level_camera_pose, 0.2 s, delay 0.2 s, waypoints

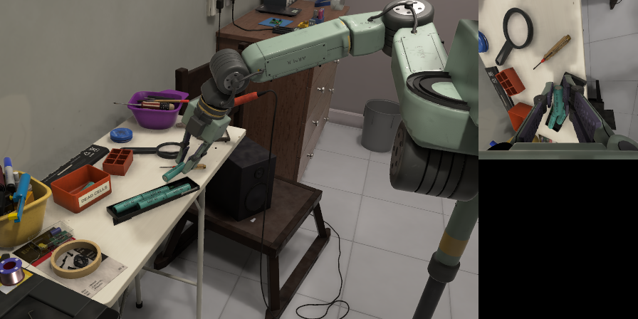R -88 523 883, -36 93 13, 79 37 -48, 17. Camera 586, 3 50 86, 100 -6 0
R478631471464593513579537452017

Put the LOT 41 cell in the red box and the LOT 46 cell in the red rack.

R468626473446583512584555501000
